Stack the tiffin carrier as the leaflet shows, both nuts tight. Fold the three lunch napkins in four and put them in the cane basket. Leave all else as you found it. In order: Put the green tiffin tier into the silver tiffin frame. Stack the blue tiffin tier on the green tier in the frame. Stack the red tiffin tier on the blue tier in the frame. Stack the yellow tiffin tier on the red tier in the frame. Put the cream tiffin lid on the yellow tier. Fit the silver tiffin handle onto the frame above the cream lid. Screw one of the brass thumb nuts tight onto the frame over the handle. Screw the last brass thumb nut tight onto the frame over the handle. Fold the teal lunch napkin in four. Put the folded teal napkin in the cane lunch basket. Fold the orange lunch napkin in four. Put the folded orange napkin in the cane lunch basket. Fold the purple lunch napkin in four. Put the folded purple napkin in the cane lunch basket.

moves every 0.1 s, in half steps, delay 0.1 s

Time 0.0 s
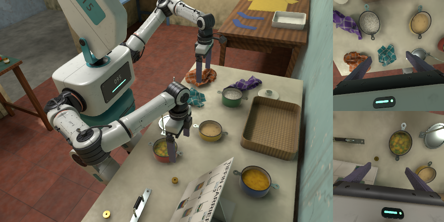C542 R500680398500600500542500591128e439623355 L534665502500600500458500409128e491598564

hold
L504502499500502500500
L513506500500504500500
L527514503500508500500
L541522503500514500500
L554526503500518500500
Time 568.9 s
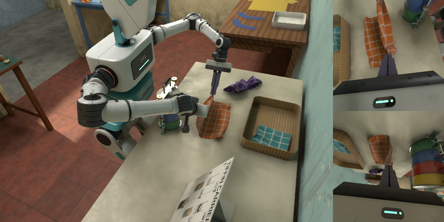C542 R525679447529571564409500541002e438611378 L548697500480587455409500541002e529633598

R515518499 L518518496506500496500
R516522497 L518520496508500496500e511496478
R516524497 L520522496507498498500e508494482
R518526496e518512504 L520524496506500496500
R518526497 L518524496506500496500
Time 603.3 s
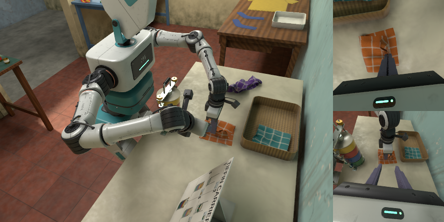C542 R523659406540571558583500444049e423630371 L541707442500600500460500409003e525625514

L499508496
L497510495
L497510495500500500510
L496506494
L494502492500500500519
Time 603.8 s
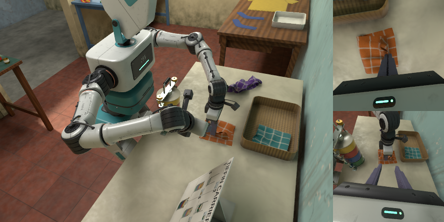C542 R523659406540571558583500444049e423630371 L541710441500600500460500409006e524627513

L495500490
L496500488500500500508
L495498490
L495498490
L495498490
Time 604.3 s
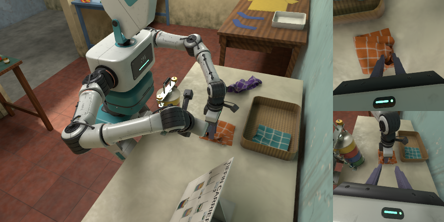C542 R523659406540571558583500444049e423630371 L539709438500600500460500408030e522628510

L495500490
L495500490
L494498487500500500503
L496496488
L496496488
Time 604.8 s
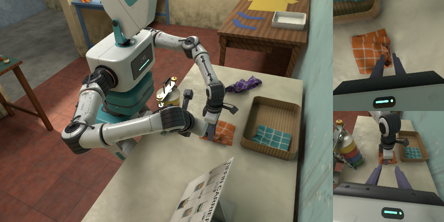C542 R523659406540571558583500444049e423630371 L538709435500600500460500408031e520629507

L496494488
L494490492
L497484495
L499478497
L503472503
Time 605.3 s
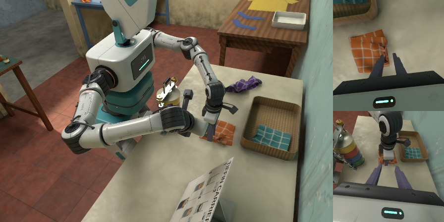C542 R523659406540571558583500444049e423630371 L537705433500600500460500408033e518628505

L507468511
L513466519
L515468524
L516472527
L516478527
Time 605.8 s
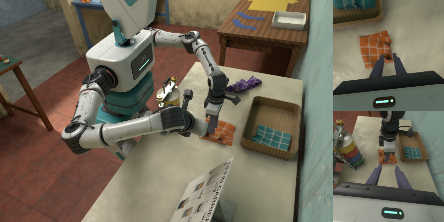C542 R523659406540571558583500444049e423630371 L540696438500600500460500408033e522623511

L511486516
hold
hold
hold
L501502503500504500500
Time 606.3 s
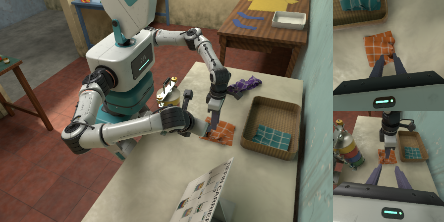C542 R523659406540571558583500444049e423630371 L542695440500600500460500408033e523621513

L503504505500510500497
L504508508499516502500
L506510508499522504500
L509510511497526503500
L510510514497530501497
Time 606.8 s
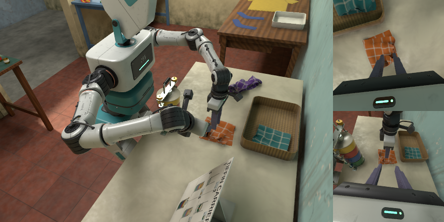C542 R523659406540571558583500444049e423630371 L543697442498600499445498417030e525623516

L508512513497532503500
L508514513497530503500
L508512513497530503500
L509510511497530503500
L508512513499530504497
